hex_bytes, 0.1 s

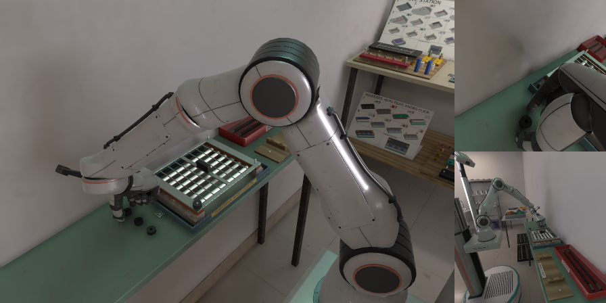R -289 688 694, -20 98 5, 28 1 96, 23, tips 21 35 177, 22 98 178, 9 62 105, -14 57 94, -30 56 85. Base. Camera 1570, -1 58 81, 100 2 0

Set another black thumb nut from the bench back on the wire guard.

800800800800800800E218008008008007ED801800800800800800800800800800800800800
